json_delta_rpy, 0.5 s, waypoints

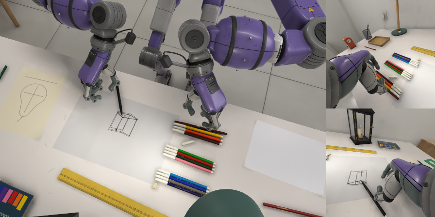R 537 -92 34, 17 31 -94, 87 -49 0, 16, tips 17 25 106, 17 68 108, 6 44 74, -10 40 66. L 548 174 74, 27 -11 -96, -48 -88 -4, 18, tips 17 -24 106, 17 -70 108, 6 -44 74, -10 -40 66. Camera 884 179 795, -42 -12 -90, -32 95 2

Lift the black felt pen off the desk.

{"right": {"position": {"x": -15.8, "y": 25.8, "z": -21.6}, "rotation": {"roll": -0.4, "pitch": 0.3, "yaw": 0.0}, "thumb": {"thumb_x": 0.0, "thumb_y": -0.5, "thumb_z": 0.1}, "index": {"index_x": -0.2, "index_y": 0.1, "index_z": 0.0}, "middle": {"middle_x": 0.0, "middle_y": 0.1, "middle_z": 0.6}, "ring": {"ring_x": 0.0, "ring_y": 0.0, "ring_z": 0.1}}, "left": {"position": {"x": 0.0, "y": 0.1, "z": 0.0}, "grip": 0.18, "thumb": {"thumb_x": 0.1, "thumb_y": 0.9, "thumb_z": -0.8}, "index": {"index_x": -0.2, "index_y": 0.7, "index_z": 0.1}, "middle": {"middle_x": 0.0, "middle_y": 0.7, "middle_z": 0.2}, "ring": {"ring_x": 0.0, "ring_y": 0.0, "ring_z": -0.1}}}
